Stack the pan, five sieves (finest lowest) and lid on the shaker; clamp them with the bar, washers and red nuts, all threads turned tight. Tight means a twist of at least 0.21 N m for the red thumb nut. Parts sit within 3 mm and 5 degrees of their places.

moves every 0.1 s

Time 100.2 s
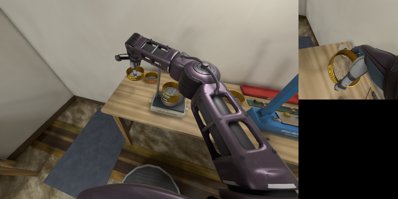C550 R482582371501600497479503598080t513483600i518595600m503595603r489592601l477587586e534544302 E511550

R547472498500504500500e543480499
R553481497500504500500t496512503m501492502e548482496
R555488494500503500500e551487493
R556493490499503500500e552493490
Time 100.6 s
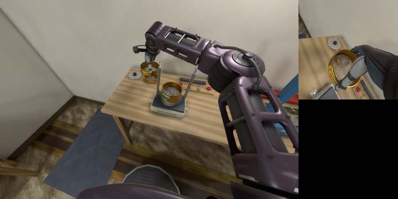C550 R504575370500600497484503599080t512483600i518595600m503596603r489593601l477587586e553537301 E511550

R556496486e552496487
R553497481500502500500
R549498474500503500500t498511503r502495502
R538498465500504500500e546489474
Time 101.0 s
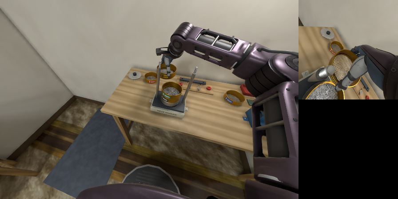C550 R525574361500600497488503599080t512483600i518595600m504595603r490593601l477587586e575536294 E511550

R526499457500504499500e539485473
R512501454499504499500r501493502e528480475
R501504456499503500500e518484481
R495507468499502500500e509490489
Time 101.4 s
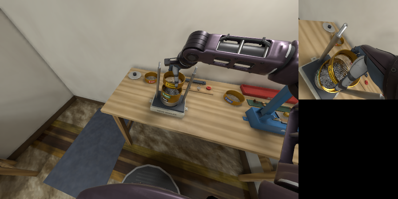C550 R530575343500600497493503600080t512483600i518595600m504595603r490592601l477587586e587529284 E511550

R495509482
R496506493
hold
Rt499510502r501493502
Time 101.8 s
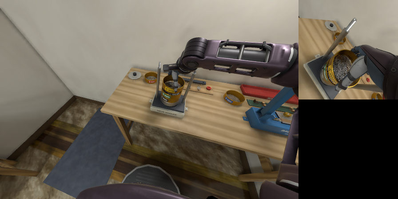C550 R529577341500600497493503600080t512483600i518595600m504595603r490592601l477587586e588529282 E511550

hold
hold
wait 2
R497499499
hold
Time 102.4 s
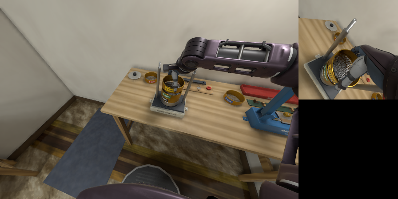C550 R529577341500600496493504600080t513484600i518595600m504595603r490592601l477587586e588529283 E511550

Rt496509502r501492502
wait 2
R500500499500501499500
R500501499501501498500
R500502499
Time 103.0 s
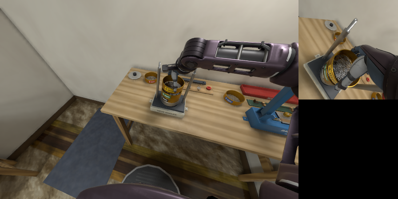C550 R529578341501600497494503600080t513484600i518595600m504595603r489592601l477587586e588529283 E511550

R499503498
R499506498
R499507499
R499507500
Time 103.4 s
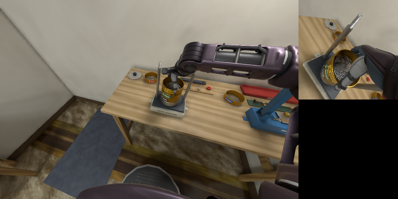C550 R529580340502600497494503600080t513484600i518595600m504595603r489592601l477587586e588530283 E511550

R499505500
R499503500
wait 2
Rt497507502i499493503m500495501r502494502
R498499499t499502500i500498501m500498500r501498501
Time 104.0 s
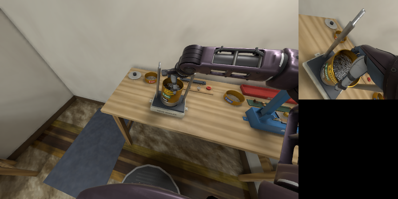C550 R529582341502600497494503600080t513483600i518596600m504595603r490592601l477587586e588531284 E511550

R498498499t500499499i500501499m500501499r500501499l500501499
R499496499t499497498i500503498m500503498r500503498l500503498
R499490499t501495498i500505497m500505497r500505497l500506496
R500485500t500489492i500513490m500512490r500516488l499512490
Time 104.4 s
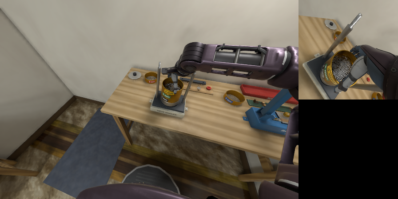C550 R529579341501600497494503600080t513478598i518600597m504600600r490597599l477592583e588530283 E511550

R503484507500502500500t499491493i500509493r500514490l499511491e496487498
R509484515500506500500t499494495m500507494l499508492e493483498
R517484526500512500500t500496496l499505494e491486501
R526486533500516500500e491494504
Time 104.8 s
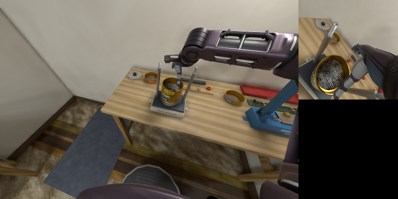C550 R534573348501600497506503600080t513471591i518608591m504609592r490609590l476601575e586525283 E511550

R534492535500519500500e491494504
R540499532500520500500l499503497e493495503
R545507523501520500500e500501501
R549516515501520499500
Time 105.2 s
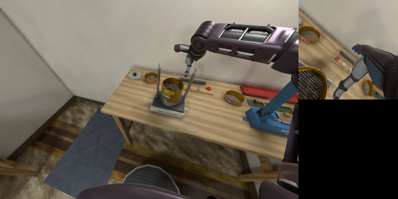C550 R551574360499600496533504594080t513470590i518608591m504609592r490609590l475604572e584523284 E511550

R552523507501520499500
R551526501501519500500
R551527497500518500500
R550527494500518500500e515513492
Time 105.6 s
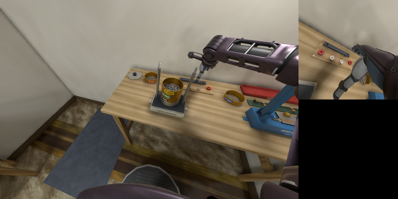C550 R573584361498600497556504583080t513470590i518608591m504609592r490609590l475604571e590530282 E511550

R550527493500519499500e513513493
R551525493501520499500e512514494
R552524493500520500500e510514495
R552522493500520500500
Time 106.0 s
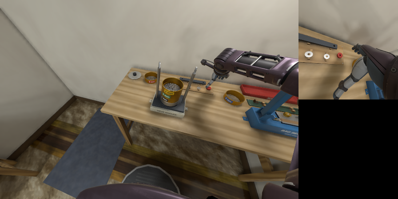C550 R594595358497600498577504564080t513470590i518608591m504609592r490609590l475604571e594535279 E511550

R552521492500520500500
R552520491500520499500
R553519491500519499500
R552518491500518499500
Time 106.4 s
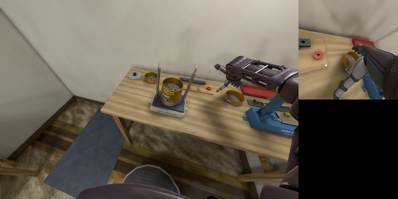C550 R616603355497600498592504540080t513470590i518608591m504609592r490609590l475604571e597542279 E511550

R549518492501516500500
R542518493501513500500
R529516495500509499500
R515513497500505499500
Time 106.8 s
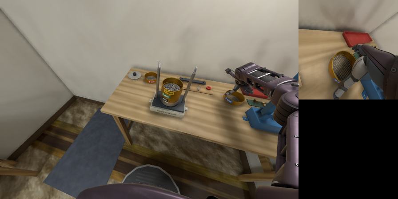C550 R631611352496600499597504524080t513470590i518608591m504609592r490609590l475604571e595550281 E511550

R505507499
hold
hold
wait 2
R499504499t500503503i499496504m500495504r500494504l501496505
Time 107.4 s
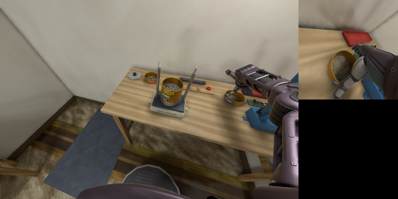C550 R632612352496600499597504524080t513470590i518608591m504609592r490609590l475604571e594552282 E511550

R499509499t500505504
R499508499i500494504m500495504r500494504l501495505
Ri500495503m500495503r500496503l501497503
Rt500501501
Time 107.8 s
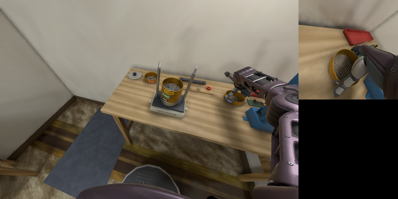C550 R632615352496600499597504524080t513475594i518602596m504603597r490602594l476599577e594554282 E511550

Rt499502501
R499499499t499503502
Rt500501501i500498501
Ri500496503m500496503r500495503l500496504
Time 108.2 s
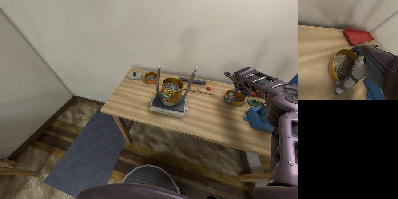C550 R632615352497600499597504524080t513478596i518600598m504600598r490601596l476598578e594554282 E511550

R499500499t500504503i500496503
Ri500501500m500496503r500495503l500495504
Rt500505503m500495503r500496503l500496503
Rt501500500m500495503r500496503l500496503
